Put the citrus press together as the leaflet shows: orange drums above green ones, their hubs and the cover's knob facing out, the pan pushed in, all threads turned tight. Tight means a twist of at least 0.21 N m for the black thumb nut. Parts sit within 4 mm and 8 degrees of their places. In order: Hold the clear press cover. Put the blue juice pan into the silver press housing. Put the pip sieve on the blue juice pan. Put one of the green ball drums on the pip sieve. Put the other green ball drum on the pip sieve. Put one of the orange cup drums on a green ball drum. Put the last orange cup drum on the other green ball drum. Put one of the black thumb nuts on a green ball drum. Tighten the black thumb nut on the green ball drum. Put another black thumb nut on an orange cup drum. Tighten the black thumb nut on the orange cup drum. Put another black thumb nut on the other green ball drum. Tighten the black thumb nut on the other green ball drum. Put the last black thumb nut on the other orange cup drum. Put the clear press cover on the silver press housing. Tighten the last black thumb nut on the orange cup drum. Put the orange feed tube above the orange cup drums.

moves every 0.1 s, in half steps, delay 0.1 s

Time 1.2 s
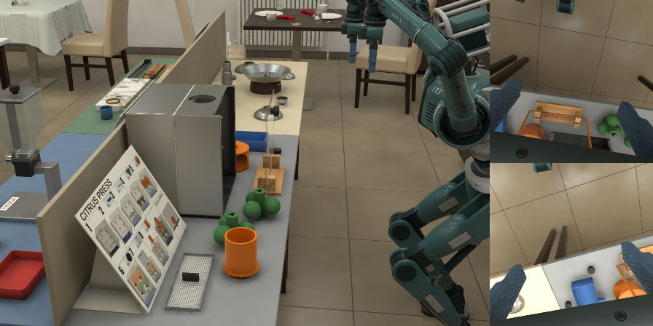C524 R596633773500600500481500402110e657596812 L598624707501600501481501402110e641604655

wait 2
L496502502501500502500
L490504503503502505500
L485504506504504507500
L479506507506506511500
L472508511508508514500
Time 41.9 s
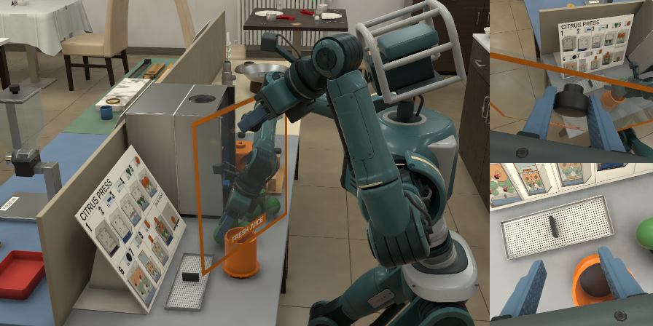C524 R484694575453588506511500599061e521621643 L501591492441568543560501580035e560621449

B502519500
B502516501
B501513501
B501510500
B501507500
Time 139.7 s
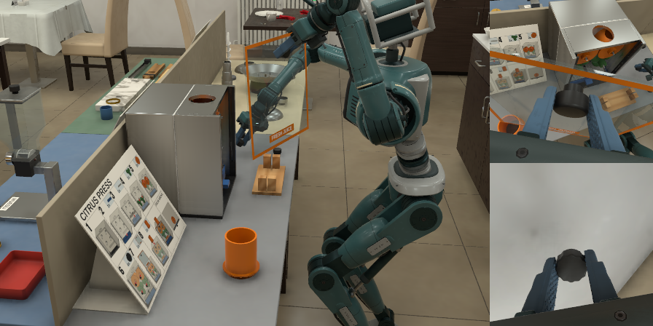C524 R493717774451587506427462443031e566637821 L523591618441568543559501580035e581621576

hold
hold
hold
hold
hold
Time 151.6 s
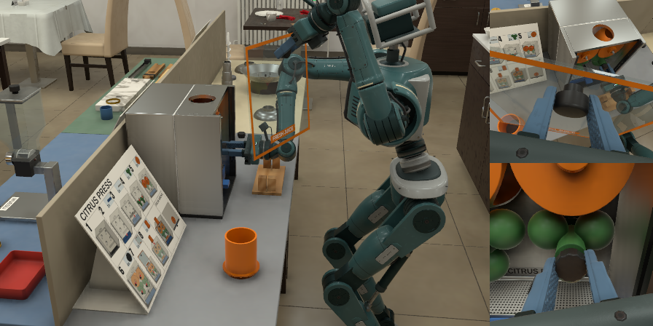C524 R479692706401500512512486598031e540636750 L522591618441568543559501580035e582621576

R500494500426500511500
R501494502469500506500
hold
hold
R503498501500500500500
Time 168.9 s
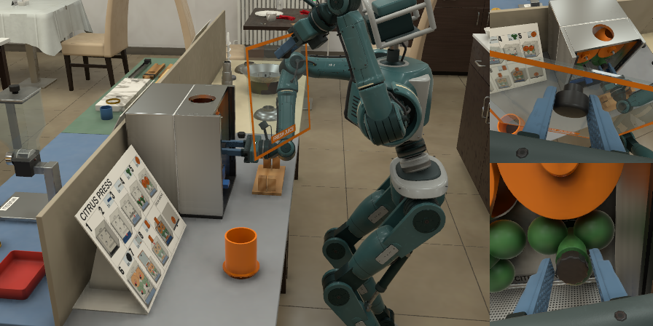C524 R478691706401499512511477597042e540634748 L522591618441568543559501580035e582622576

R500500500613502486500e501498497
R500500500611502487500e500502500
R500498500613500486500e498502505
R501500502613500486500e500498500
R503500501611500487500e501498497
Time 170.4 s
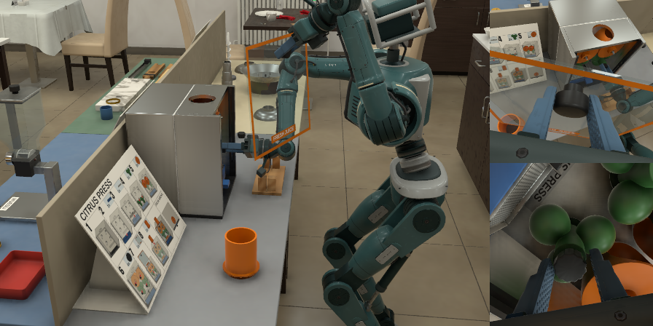C524 R478691706401499512490445417042e540634748 L522591618441568543559501580035e582622576

R502500499500500500460
R500500500500500500462
R502498499
R502498499494500501500
R502498499457500505500e498508508
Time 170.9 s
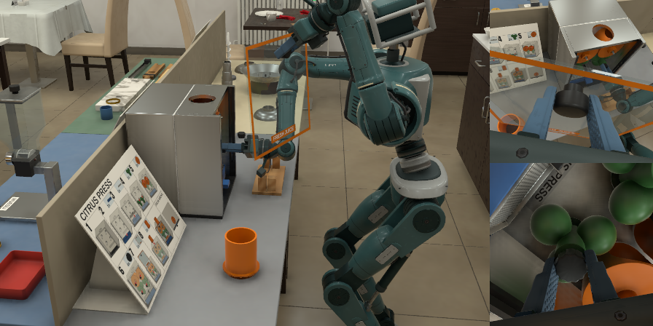C524 R478691706401500512490445417031e540634748 L522591618441568543559501580035e582622576

R502498499414500511500
R501498497393500513500
R501498497387500514500
R501498497387500514500
R501498497387500514500
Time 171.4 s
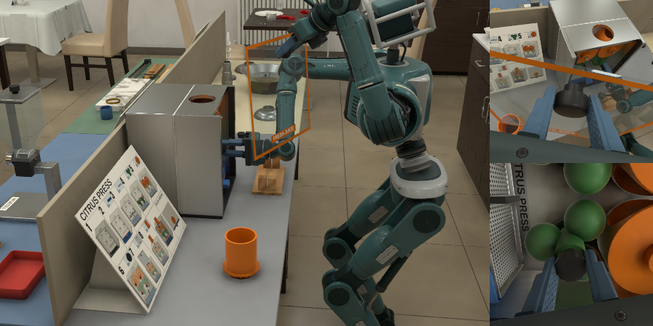C524 R478691706401500512499401486031e540636750 L522591619441568543559501580035e582622576

R501496497389500513500
R501496497389500513500
R501496497387500514500
R501496497387498514500
R501496497387498514500
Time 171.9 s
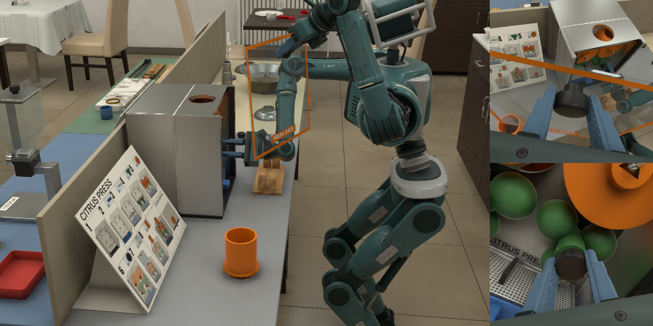C524 R478691706401500512510439579031e540636750 L522591619441568543559501580035e582622576

R501494497387498514500
R502494499387498514500
R502494499393498513500
R500494500430498509500
hold
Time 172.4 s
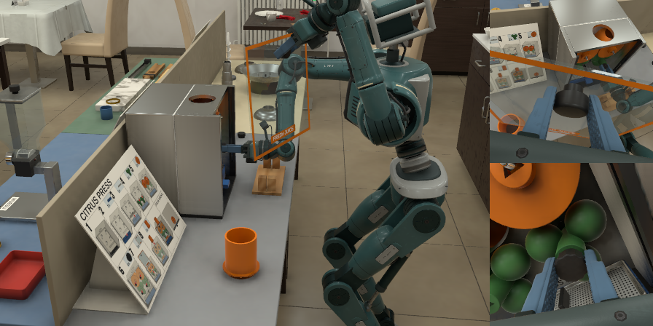C524 R478691706401500512511535593031e540636750 L522591618441568543559501580035e582622576

hold
hold
R500494500501500502511
hold
R502498499
hold
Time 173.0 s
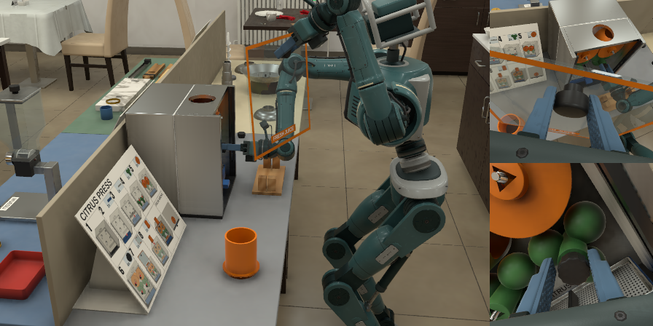C524 R478690706401499512511540591042e540635750 L522591618441568543559501580035e582621576

R503504501520500496500
R501502502564500492500e502492492
R500500500598500487500e502492492
R500502500610500485500e503490489
R500500500613500486500e502494495
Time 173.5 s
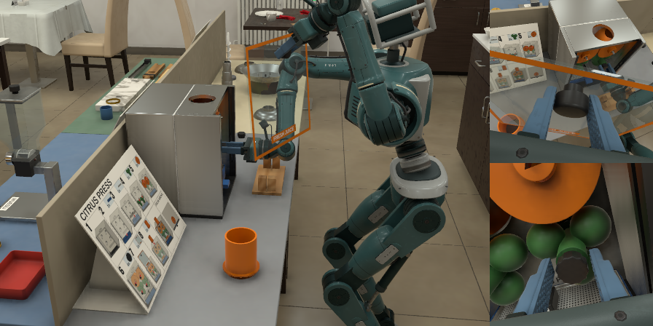C524 R478691706401499512512499599042e540634748 L522591618441568543559501580035e582622576

R503500501611500487500e500500500
R501500502611500487500e500500500
R500500500611500487500e500500500
R500500500611500487500e500500500
R500500500613500486500e500500500
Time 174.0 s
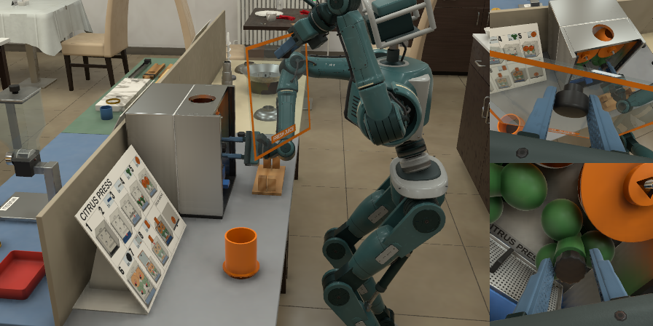C524 R478691706401499512506412547042e540633747 L522591618441568543559501580035e582622576

R500500500611500487500e500500500
R500498500611500487500e500500500
R501500502611500487500e500500500
R501500502613500486500e499502503
R500500500592500488500e498504505
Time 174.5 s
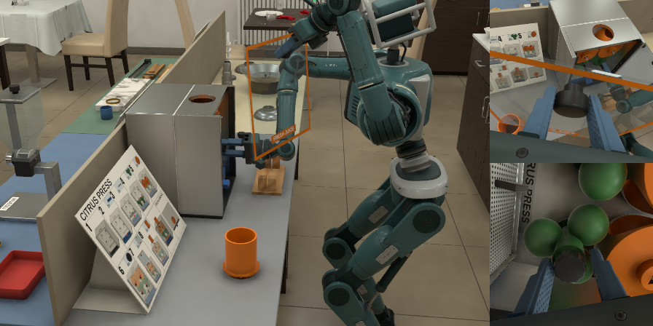C524 R478691706401499512494416447042e540633747 L522591618441568543559501580035e582622576

R500500500546500493500
hold
hold
hold
R500498500500500500460
R500498500501500502460
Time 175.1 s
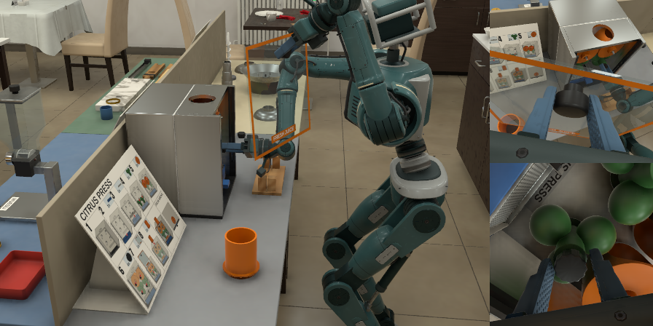C524 R478691706401500512490445417042e540633748 L522591618441568543559501580035e582622576

R502500499498500501460
R502500499498500501467
hold
hold
R501500497479500503500
R501500497436500508500
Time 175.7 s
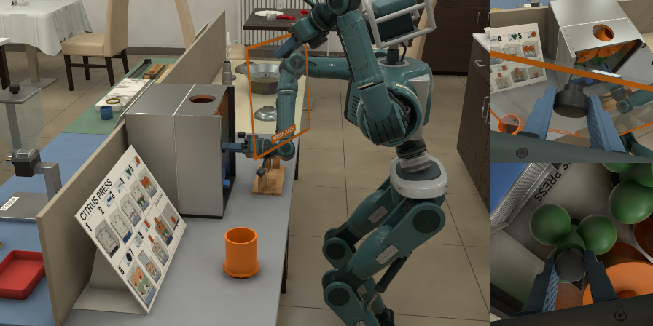C524 R478691706401499512490445417030e540634748 L522591619441568543559501580035e582622576

R501500497401500511500
R501498497389500513500
R501498497387500514500
R501498497387498514500
R501498497384498514500
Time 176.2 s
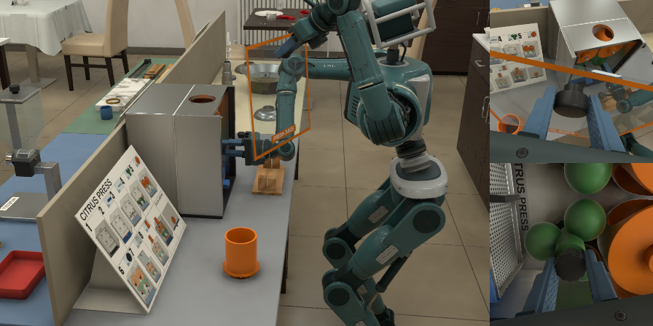C524 R478691707401499512499401485030e540636750 L522591619441568543559501580035e582622576

R500496496384500514500
R500498500543500495500e500500500
R501498502
hold
hold
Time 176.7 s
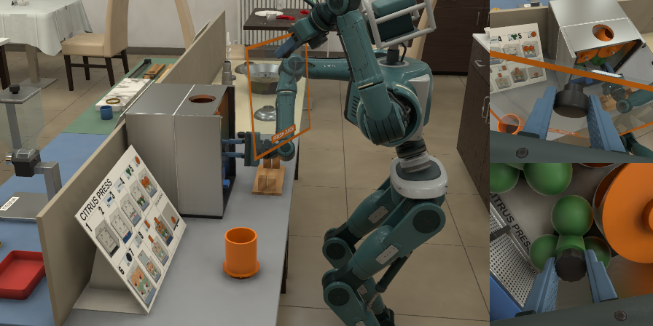C524 R478691706401500513502401515030e540636750 L522591619441568543559501580035e582622576

hold
R500500500480500504500
R501500502462500505500
R501500502471500505500
R501498502488500502500
